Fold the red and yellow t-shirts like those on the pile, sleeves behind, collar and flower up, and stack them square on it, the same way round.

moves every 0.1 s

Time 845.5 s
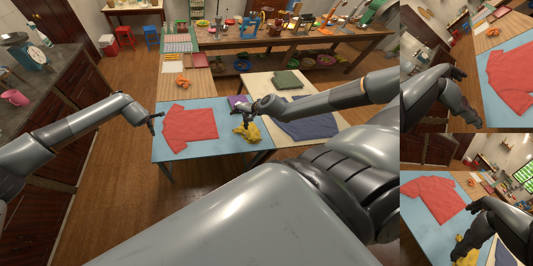C556 R555639367500600499454501589096t517487622i529606624m506607625r482607621e607526301 L434637358500600500547500412096t517513622i529394623m506393625r482393621e396564265

hold
L501500499500500499500
L504501498500499496500
L510502496500496492500
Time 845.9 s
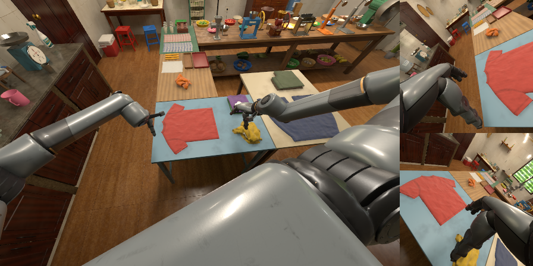C556 R555639367500600499454501589096t517487622i529606624m506607625r482607621e607526301 L436638357504600500548498412096t517513622i529394623m506393625r482393621e396564265

L518503493500494486500e498503497
L525503491500491480500e497502495
L530501490499488474500e496505493
L536497488498485469500e495508490
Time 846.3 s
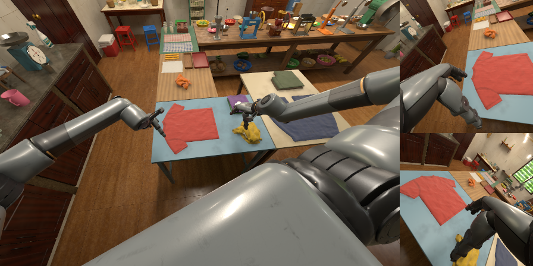C556 R555639367500600499454501589096t517487622i529606624m506607625r482607621e607526301 L449638353537593503557480421096t517513622i529394623m506393625r482393621e395566262

L540492487497481464500e494509489
L540486488495477459500e494509487
L538478490492474456500e494510485
L535471492488470452500e494511484
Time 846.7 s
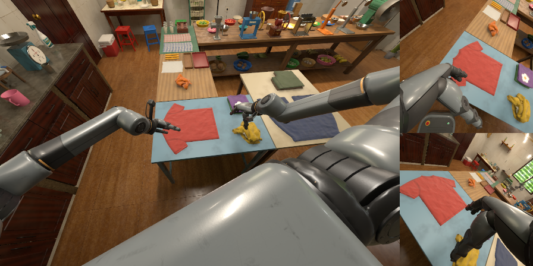C556 R555639367500600499454501589096t517487622i529606623m506607625r482607621e607527301 L468629349582554519555436447096t517513622i529394623m506393625r482393621e392570257

L528466495485467449500e493511482
L519462499481465447500e493512480
L507460503477463445500e494512479
L495462506474462443500e494512478
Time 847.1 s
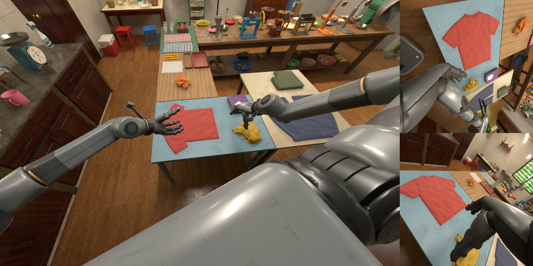C556 R555639367500600499454501589096t517487622i529606623m506607625r482607621e607526301 L475610351579495561500400492096t517513622i529394623m506393625r482393621e389575249

L483466508471461441500e495513476
L473472507469459438500e496516471
L463480503469457435500e498519466
L456492496470456436500
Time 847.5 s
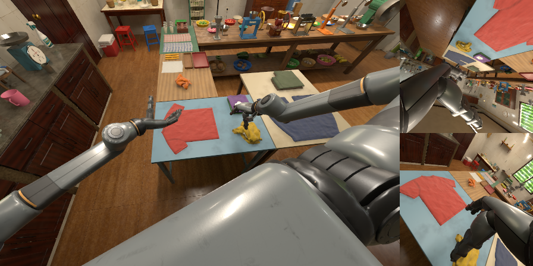C556 R555639367500600499454501589096t517487622i529606623m506607625r482607621e607526301 L459600354512488599416445504096t517513622i529394623m506393625r482393621e387580237

L451506489471457438500
L450519482471457440500e504521460
L453530474472458444500e504515462
L460538467473459448500e505511464
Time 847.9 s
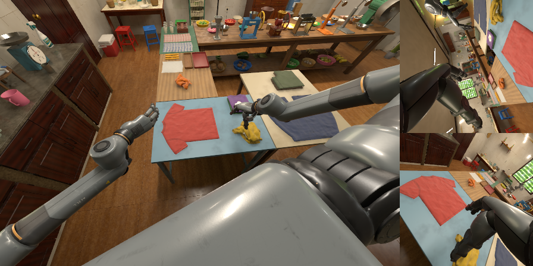C556 R555639367500600499454501589096t517487622i529606623m506607625r482607621e607526301 L436612344463545581415519451096t517513622i529394623m506393625r482393621e388587221

L467541461474461452500e506508466
L475541456475463458500e505506469
L483540453476465464500e505504472
L490536453478468469500e505502475
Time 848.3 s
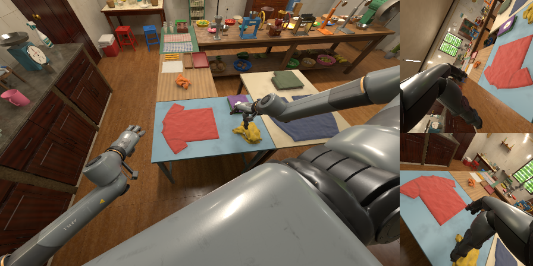C556 R555639367500600499454501589096t517487622i529606623m506607625r482607621e607526301 L427631323474589536473529408096t517513622i529394623m506393625r482393621e390589207

L494530456480471474500e505501478
L498525460482475480500e504500482
L501519465485480485500e503499486
L502515472488485489500e502499489
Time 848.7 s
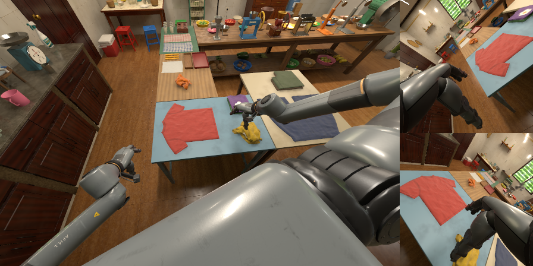C556 R555639367500600499454501589096t517487622i529606623m506607625r482607621e608527301 L427642305495600507514507401096t517513622i529394623m506393625r482393621e392589198

L501510480492490493500e502500493
L501505489495494496500e501500496
L500502496
hold
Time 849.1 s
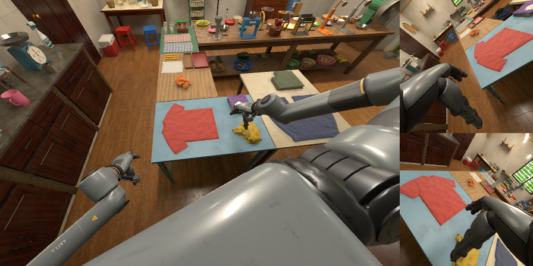C556 R555639367500600499454501589096t517487622i529606623m506607625r482607621e608527301 L428644301500600500521500402096t517513622i529394623m506393625r482393621e392589196

L500500500500500500500
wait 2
R500499501
R499498504502501501500
R497497508504501501500
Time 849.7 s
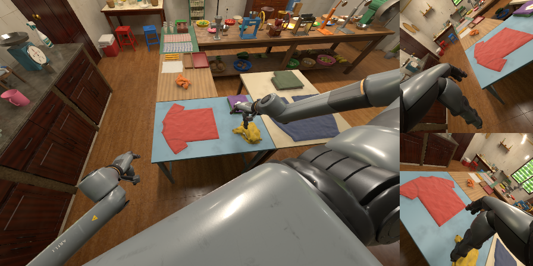C556 R555639369499600501455498589096t517487622i529606623m506607625r482607621e608527300 L428644301500600500521500402096t517513622i529394623m506393625r482393621e392589196

R495496510506502502500e507512495
R493496513507503502500e508518495
R489499513507502502500
R482501512506502502500e508533496
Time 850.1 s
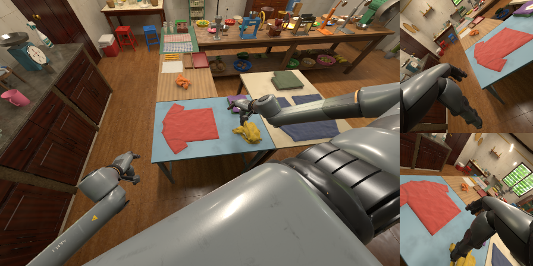C556 R551638374497599510458489590096t517487622i529606623m506607625r482607621e612536298 L428644301500600500521500402096t517513622i529394623m506393625r482393621e392589196

R476505509505501501500e505537499
R467508504502499501500e501543502
R456510499500496500500e495546507
R447512493498493499500e489545512
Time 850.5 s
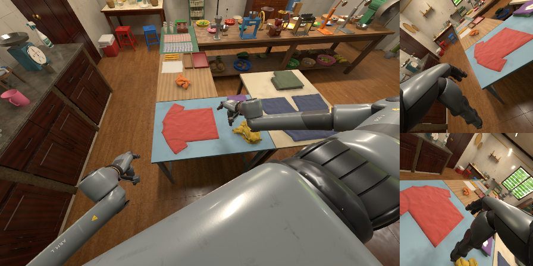C556 R534642375495599513455486588096t517487622i529606623m506607625r482607621e612554299 L428644301500600500521500402096t517513622i529394623m506393625r482393621e392589196

R440510486496489498500e483542516
R436508479495485497500e479536519
R436505475495483497500e476531520
R441501473495482497500e475526519
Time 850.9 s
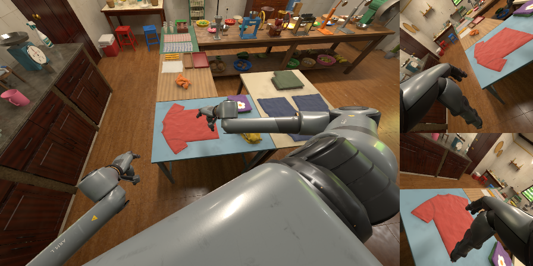C556 R506645365497600504436495577096t517487622i529606623m506607625r482607621e603570307 L428644301500600500521500402096t517513622i529394623m506393625r482393621e392589196

R449499473496483497500
R460498475498485498500
R472497481499489499500
R484498489499493499500
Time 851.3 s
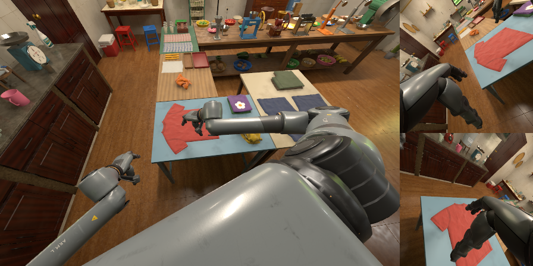C556 R490644356500600501422500562096t517487622i529606623m506607625r482607621e594577314 L428644301500600500521500402096t517513622i529394623m506393625r482393621e392589196

R494499496499497500500
hold
R501500500
hold
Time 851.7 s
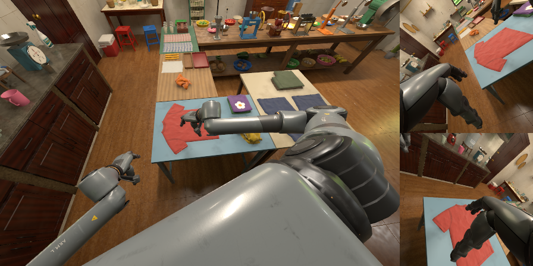C556 R489644355500600500421500561096t517487622i529606623m506607625r482607621e593577314 L428644301500600500521500402096t517513622i529394623m506393625r482393621e392589196

hold
R500502500 L500502499
R500507500e500509499 L500507500e500507500
R500513500e500516499 L500513500e499514501
R500518500e500519500 L500517500e499519501
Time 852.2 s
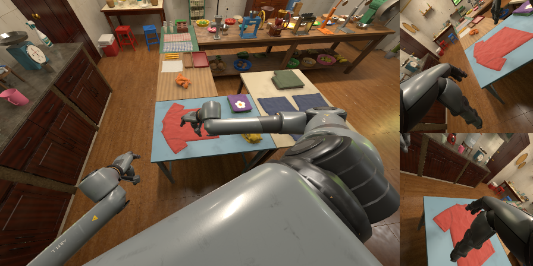C556 R489644355500600500421500561096t517487622i529606623m506607625r482607621e593577314 L428644301500600500521500402096t517513622i529394623m506393625r482393621e392589196

R500521501e500521500 L500521500e500521500
R500525500e499524499 L500526500e501523500
R500526500e499524499 L500526500e502523500
R500523500e499522499 L500522500e501522500
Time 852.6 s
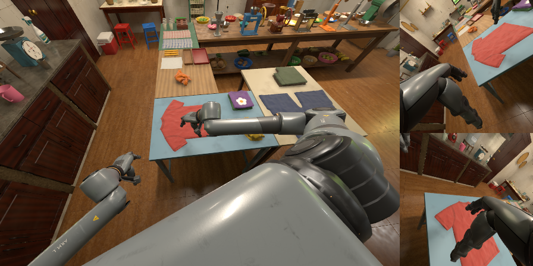C556 R489645355500600500421500561096t517487622i529606623m506607625r482607621e593578314 L428646301500600500521500402096t517513622i529394623m506393625r482393621e393589196

R500520500e500520500 L500520500e500521500
R500520500e500520500 L500520500e500521500
R500521500e500520500 L500521500e500520500
R500520500e500520500 L500520500e500520500
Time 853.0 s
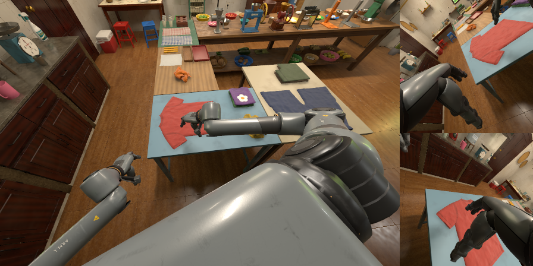C556 R489646355500600500421500561096t517487622i529606623m506607625r482607621e593578314 L428646301500600500521500402096t517513622i529394623m506393625r482393621e393590196

R500519500e500520500 L500519500e500520500
R500519500e500520500 L500520500e500520500
R500519499e500519500 L500519500e499519500
R500519500e500519500 L500518500e499519500
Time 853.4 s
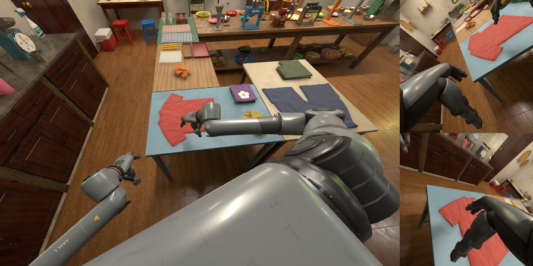C556 R489646355500600500421500561096t517487622i529606623m506607625r482607621e593578314 L428646301500600500521500402096t517513622i529394623m506393625r482393621e393590196

R500519500e500519500 L500519500e500520500
R500519500e500520500 L500520500e500520500
R500520500e500520500 L500520499e500520500
R500520500e500520500 L500519500e500520500
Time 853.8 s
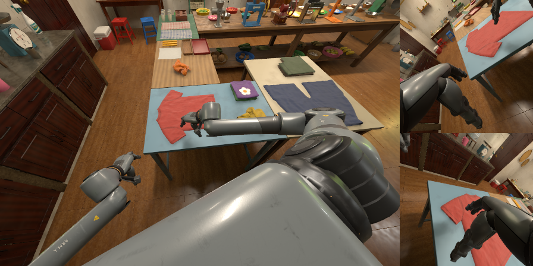C556 R489646355500600500421500561096t517487622i529606623m506607625r482607621e593578314 L428646301500600500521500402096t517513622i529394623m506393625r482393621e392590196

R501519500e500520500 L500520500e500520500
R500518500e501519500 L500518500e499519500
R500515500e501517501 L500515500e498518500
R500509500e501512501 L500509500e498513501
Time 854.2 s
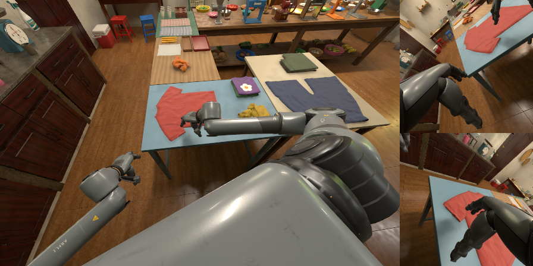C556 R489645355500600500421500561096t517487622i529606623m506607625r482607621e593578314 L428645301500600500521500402096t517513622i529394623m506393625r482393621e392589196

R500504500 L500504500e499506500
hold
hold
B500500497
